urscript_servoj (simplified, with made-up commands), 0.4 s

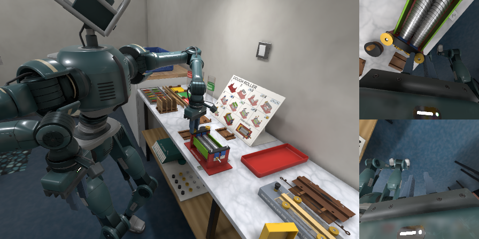R joints 101 96 -100 139 -90 91 28, 270 -346 174, 0 1 -100, 26 -96 -1, 25. L joints 99 53 -112 121 -93 74 -132, 378 208 116, 0 0 -100, -33 -94 0, 24. Torso joints 407. Base. Camera 622 -551 597, -34 81 -48, 91 41 4
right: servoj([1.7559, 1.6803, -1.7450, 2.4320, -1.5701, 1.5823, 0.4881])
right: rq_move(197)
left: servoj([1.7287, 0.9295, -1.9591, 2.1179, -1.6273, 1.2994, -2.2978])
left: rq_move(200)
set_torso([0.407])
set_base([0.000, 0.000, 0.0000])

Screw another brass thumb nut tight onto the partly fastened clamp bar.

left: servoj([1.7331, 0.9303, -1.9642, 2.1189, -1.6260, 1.2961, -2.8510])
left: rq_move(165)
set_base([0.000, 0.000, -0.0004])
